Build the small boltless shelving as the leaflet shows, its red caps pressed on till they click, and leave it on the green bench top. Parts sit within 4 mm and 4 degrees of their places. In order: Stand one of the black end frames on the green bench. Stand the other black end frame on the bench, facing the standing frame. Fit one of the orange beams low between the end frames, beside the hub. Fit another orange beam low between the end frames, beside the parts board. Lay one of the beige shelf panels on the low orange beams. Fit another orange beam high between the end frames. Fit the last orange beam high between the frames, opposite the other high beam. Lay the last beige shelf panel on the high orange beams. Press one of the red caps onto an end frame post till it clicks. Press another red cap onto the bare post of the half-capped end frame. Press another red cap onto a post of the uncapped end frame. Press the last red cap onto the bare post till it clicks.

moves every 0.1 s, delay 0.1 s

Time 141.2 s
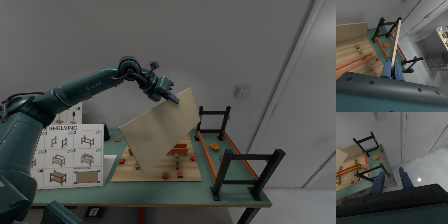C527 R613531286516564575598498481040e632547198 L509543359570563534565464433006e405536318 E523527

hold
hold
hold
hold
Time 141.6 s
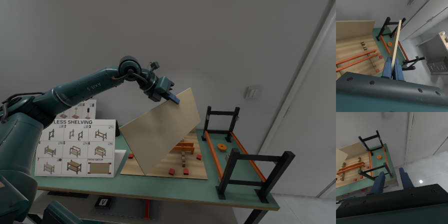C527 R613531286516564575598498481040e632547197 L509543359570563534565464433006e405536317 E523527

hold
hold
hold
hold
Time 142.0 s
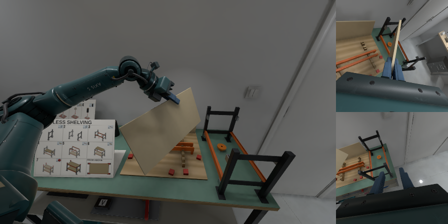C527 R613531286516564575598498482040e632547197 L509543359570563534565464433006e405536317 E523527

hold
L512495506498498499500
L525490514497495497500
L538487520496492495500
L545485524495489494500
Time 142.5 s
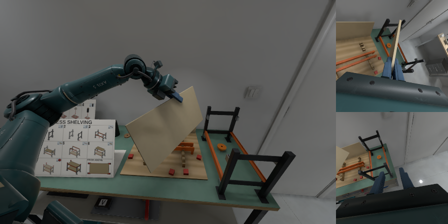C527 R613531286516564575598498481040e633547197 L514541362570563535567461436006e410534320 E523527

L548484525494487492500
L548484526493486491500
L548486525493486490500
L548489525493485490500
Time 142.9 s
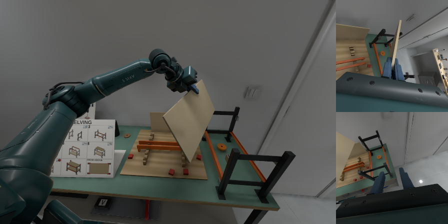C527 R613531286516564575598498481040e632547197 L533535373569559542572449453006e429530328 E523527

L549493524492485491500e551490503
L549498522492485491500
L549507518493486491500
L547517514494487491500
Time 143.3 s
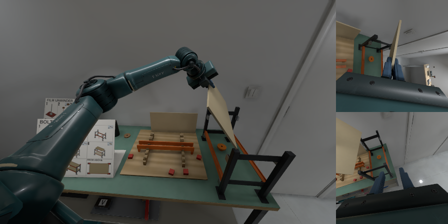C527 R613531286516564575598498481040e632547197 L553533384566555551572436475006e451527330 E523527

L542526510494488492500
L535531506495490493500
L524529502497494495500
L513522501498497497500
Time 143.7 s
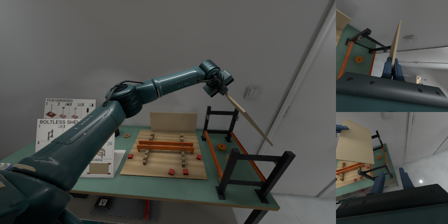C527 R613531286516564575598498481040e632547197 L571543389562552558568427493006e470531328 E523527

L505511500
hold
hold
hold
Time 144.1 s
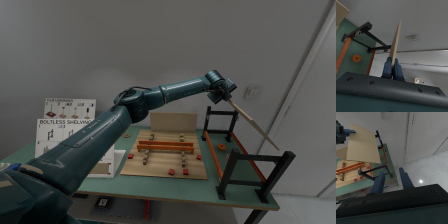C527 R613531286516564575598498482040e632547197 L575549389562552559566425496006e473534328 E523527

L499505500
L500510501500500498500
L500512501
L500509500
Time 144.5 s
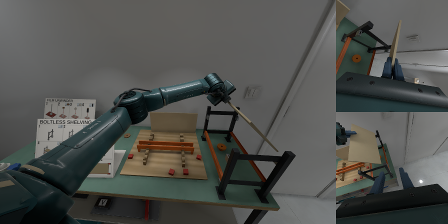C527 R613531286516564575598498482040e632547197 L575552389562551559566425496006e472535328 E523527

L500505498500501499500
L500502498501500499500
L500501497
L500500496
